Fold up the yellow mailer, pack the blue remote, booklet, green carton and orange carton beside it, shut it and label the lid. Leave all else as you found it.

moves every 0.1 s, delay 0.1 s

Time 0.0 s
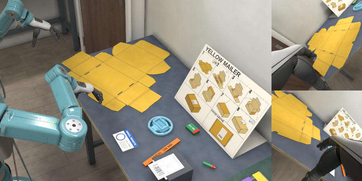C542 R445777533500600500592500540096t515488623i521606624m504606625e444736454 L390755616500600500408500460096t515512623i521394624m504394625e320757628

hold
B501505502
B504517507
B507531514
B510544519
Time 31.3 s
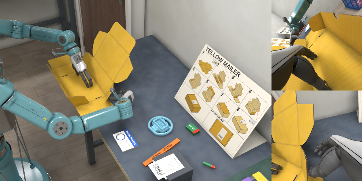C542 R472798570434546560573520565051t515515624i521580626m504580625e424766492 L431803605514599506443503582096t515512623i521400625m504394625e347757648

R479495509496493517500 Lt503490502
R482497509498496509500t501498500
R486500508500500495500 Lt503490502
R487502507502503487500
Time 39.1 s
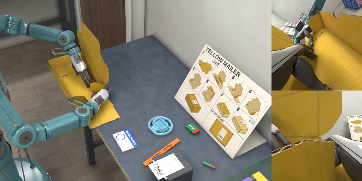C542 R456804580494555583581454536036t530524622i521575625m504576626e387772487 L431803605514599506443503582096t516512622i521400625m504394625e346747641

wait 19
Li501511503
hold
Li501510502
L497512501t501487504i500508502m500503500
L497501502t500482503i500508500m500508500
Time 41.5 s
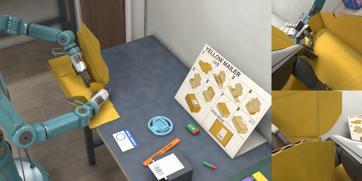C542 R456804580494555583581454536036t530524622i521575625m504576626e387772487 L431803605514599506443502582096t515512622i521400626m504394625e346747641

L496490503499498502500t500480503i501510500m500512500
L494487508496493503500i501507499m500512500
L491491513494488505500t500492500i500506499m500512500
L488496515492486507500t500493499i500508499m500512500
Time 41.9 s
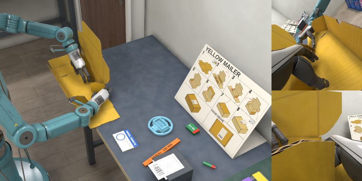C542 R456804580494555583581454536036t531524622i521575625m504576626e388772486 L428799608508600503435503576067t515492625i521411626m504409625e342746644

R500510503 L488497515492485507500t500502500i500498500m500503500
L488498516492485507500t500491499i500506500m500503499
L488498516492485507500t500499500i500503500m500502500
L488497515492485507500t500498500i500503500m500505500
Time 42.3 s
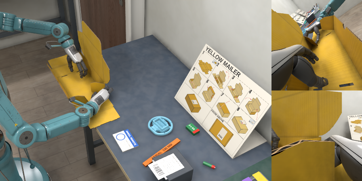C542 R456804580494555583581454536036t531524623i521575625m504576626e388772487 L422797614499600492420504560055t515486625i521418626m504415625e335746649

L488498515491485507500t500498500i500501500m500501500
L488498516491485507500t501487498i500508499m500503499
L488498516492485507500t500500499i500502500m500502500
L488499515492485504500t500504500
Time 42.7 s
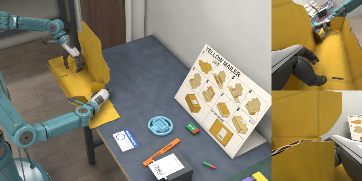C542 R456804580494555583581454536036t531524623i521575625m504576626e388772487 L415795620492597478408501539044t516480624i521422625m504419625e328746652

L488500514492485501500
L488501513493484499500
L488501513493484498500t500501500
L488502513492484497500
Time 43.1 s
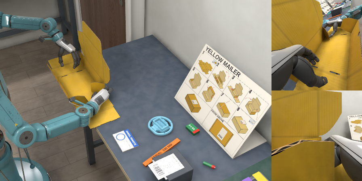C542 R456804580494555583581454536036t531524623i521575625m504576626e388772487 L410795625500594467401505516052t515487624i521420626m504420625e316747655

L487502513492484497500
L487502513493483498500
L487502513493483498500
L486503513493484498500e472495501
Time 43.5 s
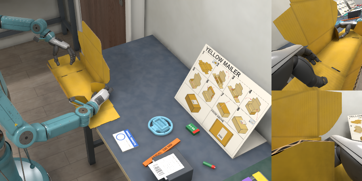C542 R456804580494555583581454536036t531524623i521575625m504576626e388772487 L404795630515589457401510487052t515487624i521420626m504420625e303747655

L485503513493484498500
L485503512493484497500
L485503512492484497500
L485502512492484498500
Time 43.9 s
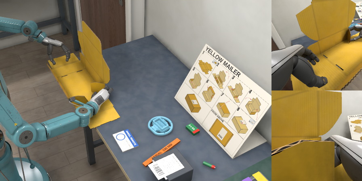C542 R456804580494555583581454536036t531524623i521575625m504576626e387772487 L397795635529583453408511463052t515487624i521420626m504420625e291746654

L484504509493484498500
L477510498496490499500
L473514485
L491509475
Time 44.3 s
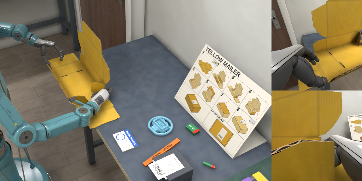C542 R456804580494555583581454536036t531524623i521575625m504576626e387772487 L388798634536581453413510452052t515487624i521420626m504420625e279747649

L515503471
L533496487501500505500
L542492505501500510500
L546492504502500514500
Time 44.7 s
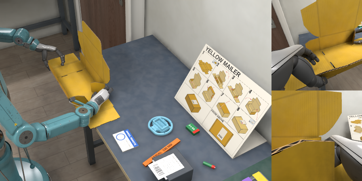C542 R456804580494555583581454536036t531524622i521575625m504576626e387772487 L399797628530583454413505452053t515488624i521420626m504420625e291755645

L546494491503500516500
L539496475505500516500t501498500
L529498464507501515500
L515502458507501513500
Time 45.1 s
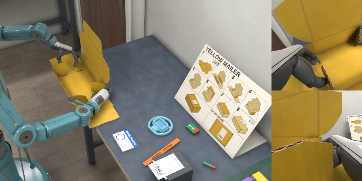C542 R456804580494555583581454536036t531525622i521575625m504576626e387772487 L414795619510591459413488452053t514487624i521420626m504420625e317760641

L503506458506501510500t502498501
L498506473504501505500
Lt502500500
L500502500500500501500t502501500
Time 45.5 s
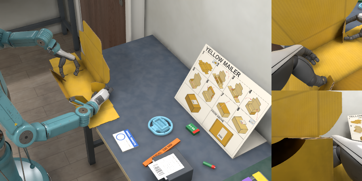C542 R456804580494555583581454536036t531525622i521575625m504576626e387772487 L414797607501594465414483452050t515485625i521420626m504420625e324762635

hold
L501501500t501502500
Lt500502500
Lt500502500
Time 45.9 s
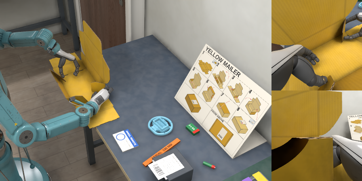C542 R456804580494555583581454536036t531525622i521575625m504576626e387772487 L414797607501594465414483452051t516486625i521420626m504420625e324762635

Lt500502500
hold
Lt499502500
hold
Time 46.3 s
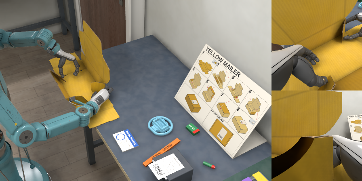C542 R456804580494555583581454536036t531525622i521575625m504576626e387772487 L414797607501594465414483452052t516486624i521420626m504420625e324762635

Lt499502500
L502502501
hold
L502502500
hold
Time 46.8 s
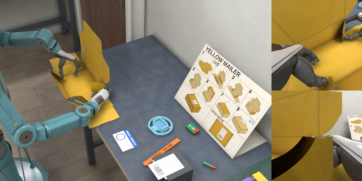C542 R456804580494555583581454536036t531525622i521575625m504576626e387772487 L414797607501594465414483452053t515487624i521420626m504420625e324762635

hold
L501501501
L505501511499500497500
L512501529498499493500
L508501542496499490500
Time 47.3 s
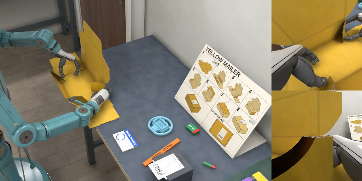C542 R456804580494555583581454536036t531525622i521575625m504576626e387772487 L417797612505593464413486452053t515488624i521420626m504420625e323761637

L495500545493499488500t500499500
L485501544492499487500e459490522
L482502544493499488500e460486522
L483502546494499489500
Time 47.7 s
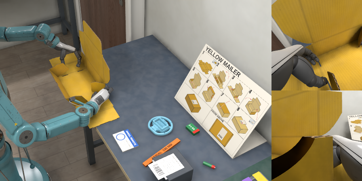C542 R456804580494555583581454536036t531525622i521575625m504576626e387772487 L413797629520587456412496452053t515487624i521420626m504420625e308757646

L484503547494500490500
L498503543496500493500
L523501535
L536500512499500499500
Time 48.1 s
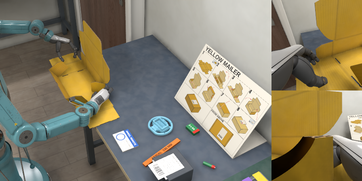C542 R456804580494555583581454536036t531525622i521575625m504576626e387772487 L413797649531581450413504452052t515487624i521420626m504420625e306752651

L531501482
L510502466502499500500
L485502464505499499500
L474503463509499498500
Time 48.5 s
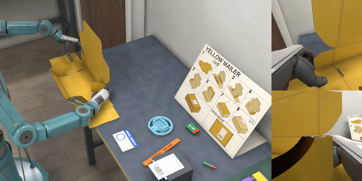C542 R456804580494555583581454536036t531525622i521575625m504576626e387772487 L417797638532582453413506451053t515487624i521418626m504420625e308756647

L479504459513499498500
L492504457516499499500i500503499
L506503458517498500500
L521502462517497502500i500503499
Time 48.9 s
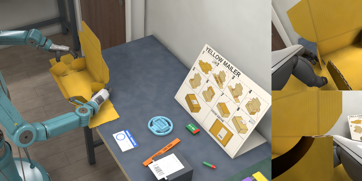C542 R456804580494555583581454536035t531525622i521575625m504576626e387772487 L412799623534589470414517452053t515487624i521419625m504420625e303766633

L534502468516497503500
L533501478513498503500
L519501490t501500500i501500501
hold
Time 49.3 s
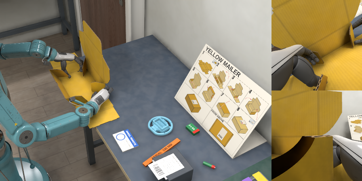C542 R456804580494555583581454536036t531525622i521575625m504576626e387772487 L423799612532594490415524453051t515487624i521421625m504420625e316771621

Li501499501
Li500499500
hold
L500489501497500502500i500499500
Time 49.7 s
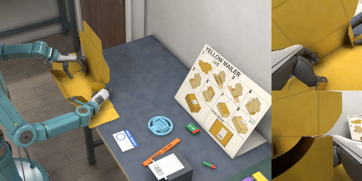C542 R456804580494555583581454536036t531525622i521575625m504576626e387772487 L423799612532594490415524453051t515486624i521421625m504420625e316771621

L497469501492500507500i500498500
L493457504489500509500
L489459508488500508500
L484471518488498502500
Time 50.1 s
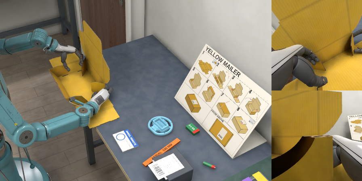C542 R456804580494555583581454536036t531525622i521575625m504576626e387772487 L419784613523595477414509450052t515486624i521419625m504420625e320768627

L479486530489495494500
L475497537490494489500i500501500
L474501539490493487500
L473505538491493487500
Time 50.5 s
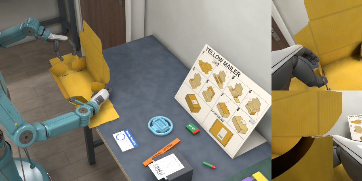C542 R456804580494555583581454536036t531525622i521575625m504576626e387772487 L410779627538586465420512442052t515486624i521420625m504420625e303767631

L471511537494493486500
L470518537496493486500
L470523537497494486500
L470525537498494485500e459479507
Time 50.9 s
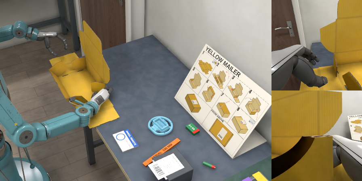C542 R456804580494555583581454536036t531525622i521575625m504576626e387772487 L397785643558573464429523433052t515486624i521420625m504420625e281762631

L469525536499494484500
L469524536499494485500
L470525537498493485500
L476519529499495488500
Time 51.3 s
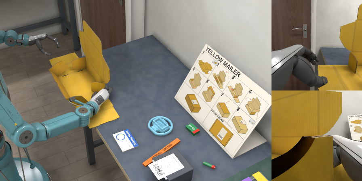C542 R456804580494555583581454536036t531525622i521575625m504576626e387772487 L384795658576557468442536427052t515486624i521420625m504420625e270749641

L489509515500498494500
L499502503
hold
hold
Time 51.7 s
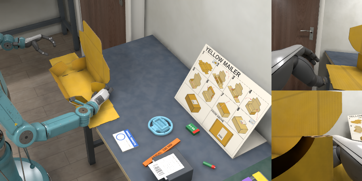C542 R456804580494555583581454536036t531525622i521575625m504576626e387772487 L381797662579553470446539426052t515486624i521420625m504420625e271747644

hold
hold
L502500501
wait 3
L506518498
L510532496500501500500
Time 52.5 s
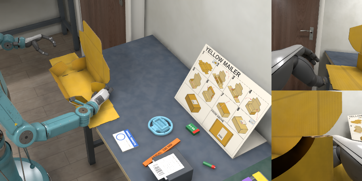C542 R456804580494555583581454536036t531525622i521575625m504576626e387772487 L381798662579553470446539426052t515486624i521420625m504420625e272748643

L513524489
L513504482
L512478482
L512458486
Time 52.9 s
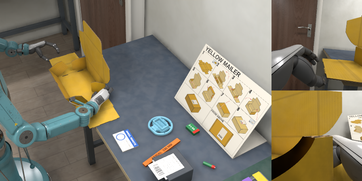C542 R456804580494555583581454536036t531525622i521575625m504576626e387772487 L386804656579553469445539426052t515486624i521420625m504420625e275754639

L514450485
L516452483499501501500
L517460482497503504500
L518470480494504508500e516517483
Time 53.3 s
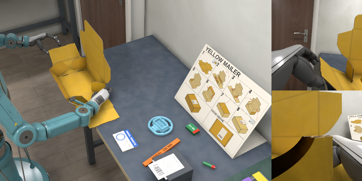C542 R456804580494555583581454536037t531524622i521576625m504576626e388772487 L392783649578554468444538426052t514487624i521420625m504420625e273760627

L518477479492505512500
L518483478491506515500
L519488476493509514500
L519492473495512513500
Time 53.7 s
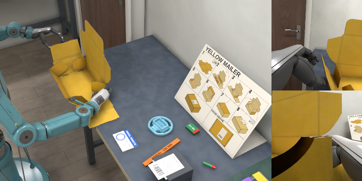C542 R456804580494555583581454536036t531524622i521576625m504576626e388772487 L399774639564562455432518429052t514487624i521420625m504420625e284765628

L518496471497514512500t502500500
L516499473499515510500
L510500483500510506500
L504501495
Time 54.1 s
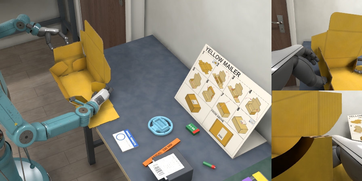C542 R456804580494555583581454536036t531524622i521576625m504576626e387772487 L405772626543570442417504444051t515486624i521420625m504420625e295763636

Lt501501500
hold
L501501500t501504500i500497500m500497500
L498504496505496503500t501511500i500492500m500492500
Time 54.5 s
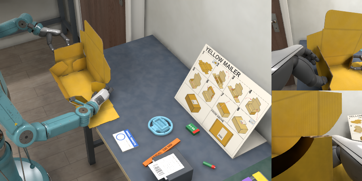C542 R456804580494555583581454536036t531525622i521575625m504576626e387772487 L405772626542570442417504444052t516486624i521420625m504419625e295763636

L495506492510493505500t501518500i500487500m500487500
L493507490512491506500t501522499i500486500m500484500
L493508490513491506500t501520497i500484499m500483500
L493508491513491506500t499512498i500486498m500487500
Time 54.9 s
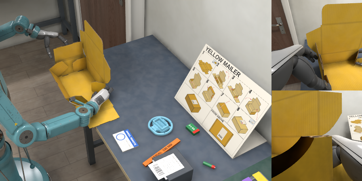C542 R456804580494555583581454536036t531525622i521575625m504576626e387772487 L401776622542583463425509434096t517512623i521399625m504399626e295767629

L494508491513492506500t499503499i500490498
L494508491513491507500i500495498
L494508492512490507500
L494508492511490506500
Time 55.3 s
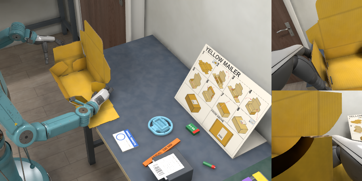C542 R456804580494555583581454536036t531525622i521575625m504576626e387772487 L398779620538591482433514427096t516513622i521394624m504394625e298771620

L495507492511489505500i500498499
L495506491511488505500
L496506491510488505500
L497507493510489501500
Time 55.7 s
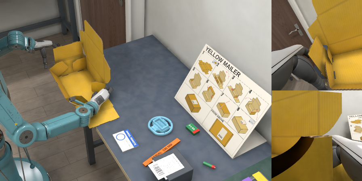C542 R456804580494555583581454536036t531525622i521575625m504576626e387772487 L395781617533594503445522419096t515513622i521395624m504394625e301774610

L498507494510491497500i501496499
L499507494510492496500e497501495
L499507494511492496500e501500502
L499507494511492496500e502500497
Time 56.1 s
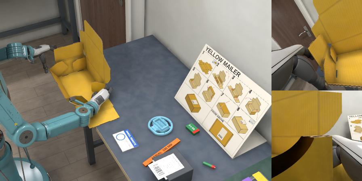C542 R456804580494555583581454536036t531525622i521575625m504576626e387772487 L394784615537590522457537417096t515513622i521392623m504394625e300775606

L501506494509493496500e502501491
L512502500504499499500i500501501e509501498
L523498508499506502500e519499514
L529495512496509503500i500502501e523497521
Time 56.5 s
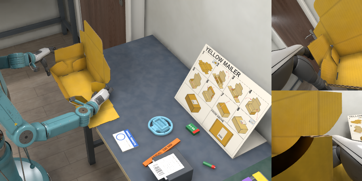C542 R456804580494555583581454536036t531525622i521575625m504576626e387772487 L399784615538588529460544419096t515513622i521393624m504394625e305775607

L528495512496509504500t500499501i500501500e522497518
L520496505498509504500e515497512
L512498497501509504500
L508498494502509503500
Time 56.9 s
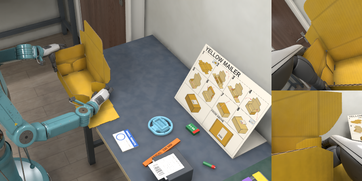C542 R456804580494555583581454536036t531525622i521575625m504576626e387772487 L407783616537591521447539425096t514513623i521394624m504394625e311773612

L507499494502508503500t502498501
L505500497501505502500
L503501499i500501500
Li500502500
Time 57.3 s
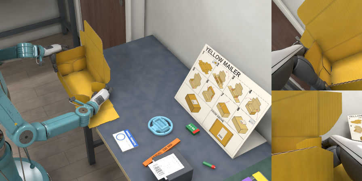C542 R456804580494555583581454536036t531525622i521575625m504576626e387772487 L408782615536591520440539430096t514513623i521395624m504394625e312773614

Li500504501
L502501500500501501500t502498500i500507502
L506502497501507505500i500508503
L510503494503513509500t502498500i501509503
L512505492503515511500t502498501
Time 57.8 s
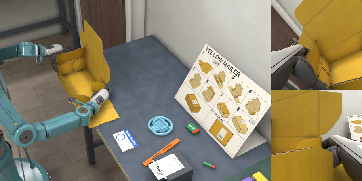C542 R456804580494555583581454536036t531525622i521575625m504576626e387772487 L410782613532593519432537437096t515512622i519400626m504394625e314772616

L512507491500516512500i502505501
L512508492496515513500
L510509494493512514500i503502500e520493511
L509510496493510516500i502503501
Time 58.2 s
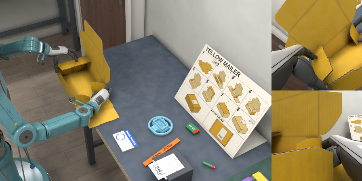C542 R456804580494555583581454536036t531525622i521575625m504576626e387772487 L414785610515598509414518452096t515513623i521403626m504394625e322770620

L508510498494508518500i502503501
L506510498495507519500i501500500e526489505
L504511499495507519500t501497501i500491498m501501500e527485512
L503512500495506519500i499489497e526484514
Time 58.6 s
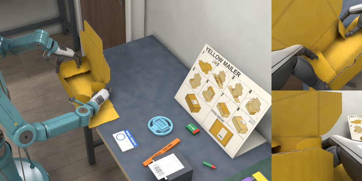C542 R456804580494555583581454536036t531525622i521575625m504576626e387772488 L415788608493600503408495461096t516513623i522403626m504392625e333765624

L501512501495506519500e526482514
R499509501 L500512501496506520500t500497501m500502501e525479515
L499512502497505520500m499502501e525477514
L498512504497502520500t499497501i500499500m499502501e524477511
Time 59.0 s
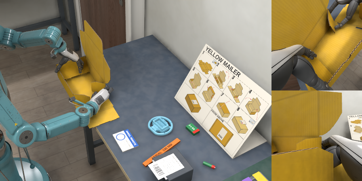C542 R456804580494555583581454536036t531525622i521575625m504576626e387772487 L413793608463593500411464471096t517513623i521395624m505393625e344756630

R499510501 L497511506498499519500m499502501e522478508
R499512501 L497507508501496513500t498496501e515484506
R499515501 L497504510504494506500t497496501e506491505
R499515500 L497502511505493502500t497496501m498502500e501494506
